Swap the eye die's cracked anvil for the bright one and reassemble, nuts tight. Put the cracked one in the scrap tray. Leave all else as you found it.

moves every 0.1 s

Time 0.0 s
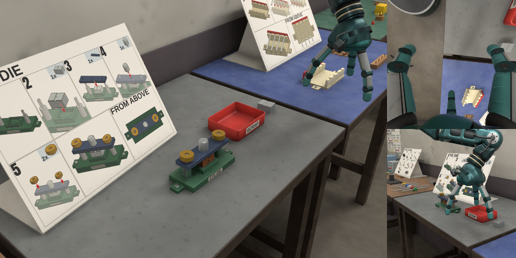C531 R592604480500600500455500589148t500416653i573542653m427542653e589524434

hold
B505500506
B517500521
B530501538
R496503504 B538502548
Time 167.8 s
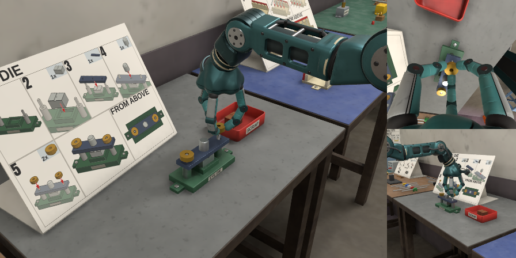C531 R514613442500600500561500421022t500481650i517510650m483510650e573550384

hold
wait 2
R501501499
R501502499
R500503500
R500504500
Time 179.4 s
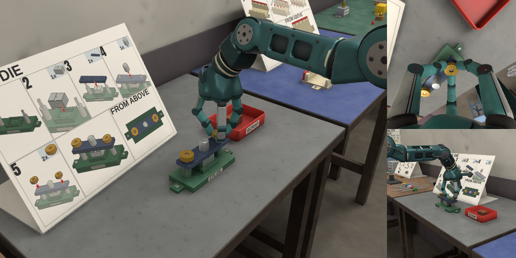C531 R514617442501600499586499449021t500481650i516509650m483510650e573549386

R500499500501521501500
hold
hold
hold
R500498500t500518491i476486484m525486484
R500497500t500503499i495497498m505497498
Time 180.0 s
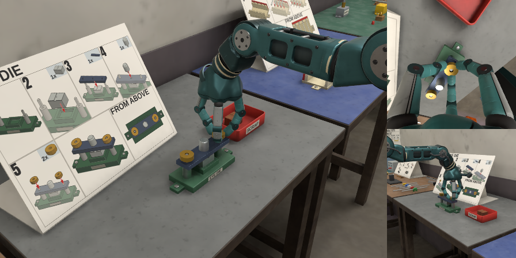C531 R514617442500600500579500439022t500480650i516509651m483510651e574550384

R500497500500498500500t500499500i501500500m499500500
R500496500500496500500t500499500
R500496500500488500500t500499499i501501499m499501499
R500497500501477500500t500498499i501501499m499501499
R501498500500465500500t500497499i502501499m497501499
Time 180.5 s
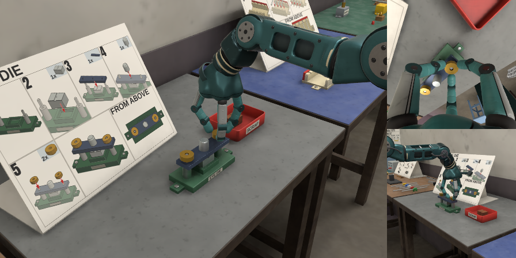C531 R514616442500600500592500461029t500477650i519511651m480511651e574549385

R501499500499456500500t500497500i502501500
R500499501500450500500i502501500m498501500
R499499501500447500500t500498501i504502501m497502501
R499499501500446500500t500497502m497502502
R500500501499446500500t500497502i504502502
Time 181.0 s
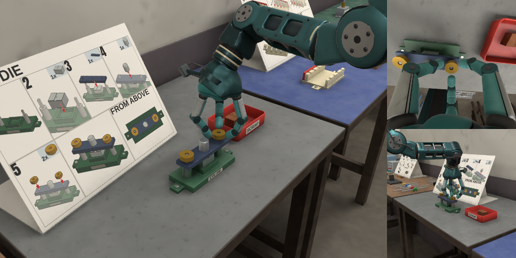C531 R514615442500600501585499553037t500473651i523513651m476514652e568546397

R500500500499447500500t500497501m498501501
R500500500499447500500
R500500500500446499500
R500500501500446499500
R500500500500447499500
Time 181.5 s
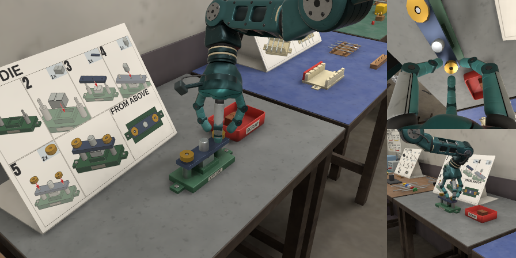C531 R514615442500600500500500600041t500471652i525514653m475514652e555537410

R500499500500446499500
R500499500500447499500
R499499500500447500500
R500500499500446500500
R500500499500446499500
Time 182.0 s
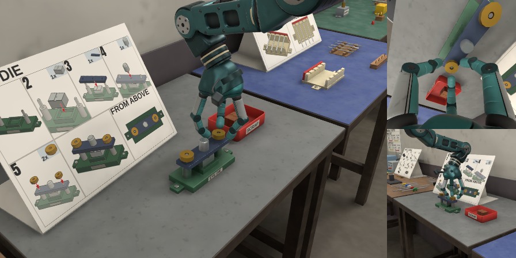C531 R514615442499600500415500553041t500471652i525514653m475514652e544531411

R499500499501446499500
R499500499501447500500
R500501500500447500500
R500503500500446500500
R500503500501446500500
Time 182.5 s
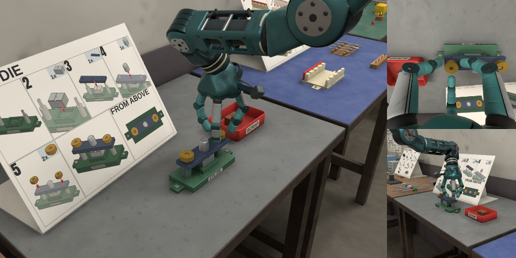C531 R514616442500600499410500456041t500471652i525514653m475515652e548538399

R501502499501446500500
R500502499500447501500
R500502500500447501500
R500502500501455501500
R501502500501466501500
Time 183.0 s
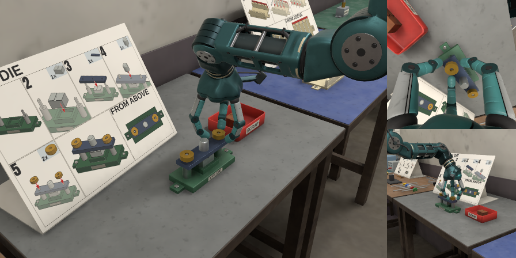C531 R514616442501600500481500402041t500471652i525514653m475515652e563547388

R500502500500480501500
R499501500500492501500
hold
hold
R500500499500501500500i498499500m501499500
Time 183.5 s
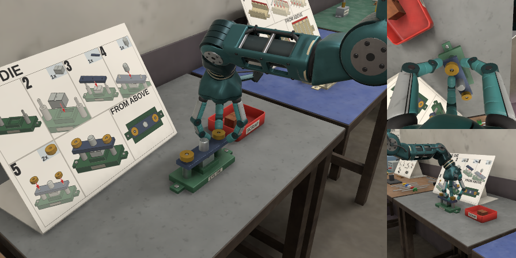C531 R514617442500600500493500400041t500471652i525514653m475514652e566548387

Rt500506500i493496500m506497500
R500500500500502500500t500511501i491495500m509495501
R500500500500505500500i495497499m506497500
R500500500500514500500t500504500i496497500m505497500
R500500500500525500500t500505498i493496497m507496497
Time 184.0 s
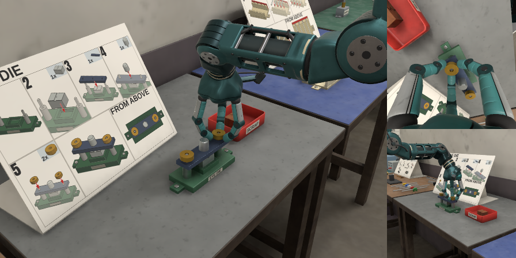C531 R514617442500600500477500403026t500479653i519511653m481511653e564547387

R500500500500538500500t500514492i480489489m519489489
R500500500500548500500t500522488i472484481m528484481
R500500500499553500500
R500499500499554500500t500523487i470483479m530483479
R500499500500553499500t500526485i468481476m532482476
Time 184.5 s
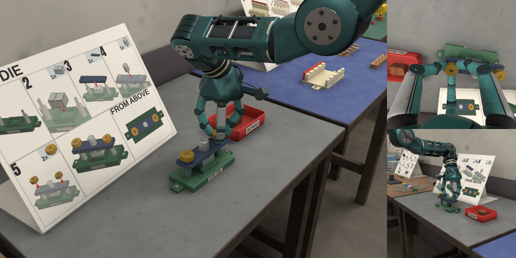C531 R514617442499600500409499459022t500481652i517510652m483510652e551541397

R500499500500553499500t500526484i467481475m533481475
R500499501500553500500t500527484i466481474m534481474
R500499501499553500500
R499499501500554500500t500527484i465480472m535480472
R499500501500555499500
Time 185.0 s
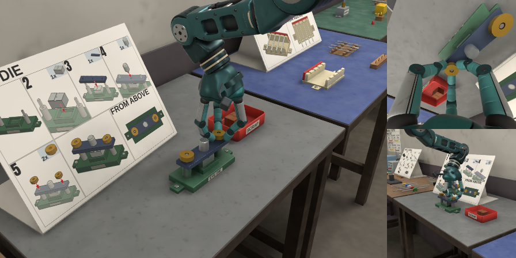C531 R514617442500600500417500555022t500481651i517510652m483510652e543530411

R500499501500554499500m535480473
R500499501500553500500
R500499501501553501500
R500499501501554501500
R500499501500554500500
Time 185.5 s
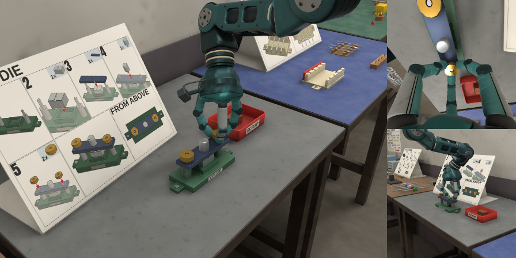C531 R514617442501600500502500600022t500481651i517510652m483510652e552534413

R501499501500554500500
R501499501501553501500
R501499501501553501500
R501499501501554501500
R501499500501554500500
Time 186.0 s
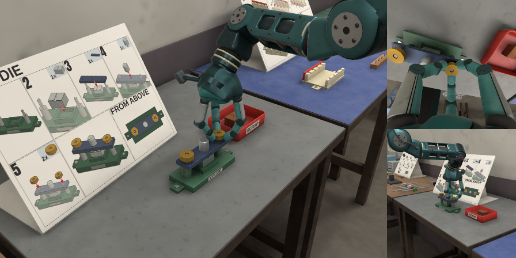C531 R514617442501600499586500551022t500481651i517510652m483510652e565544401

R501499500501554500500
R502499500502553500500
R502499500502551500500
R502499499502549500500
R501499499502542500500
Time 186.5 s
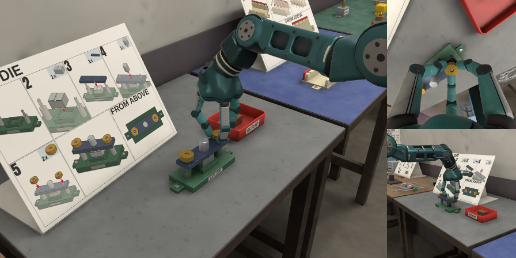C531 R514617442501600499592499460022t500481651i517510652m483510652e573549387

R501499500502534500500
R501499500501521501500
hold
hold
R501498499t500523487i469483478m530484479
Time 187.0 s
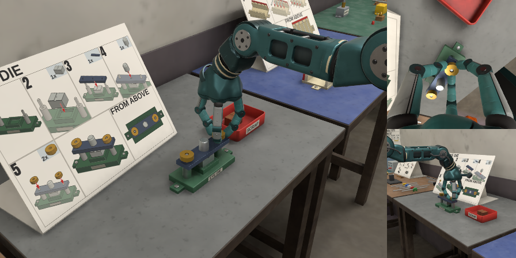C531 R514617442499600499579500438022t500481651i517510652m483510652e574550385

R501497499501499499500t500510495i486492493m514492493
R501497499501498499500t500499500i500500501m500500501
R501496499500496500500t500499500i501500500m499500500
R501496499500487500500t500499500i501501500m499501500
R500496500500477500500t500499499i501501499m499501499
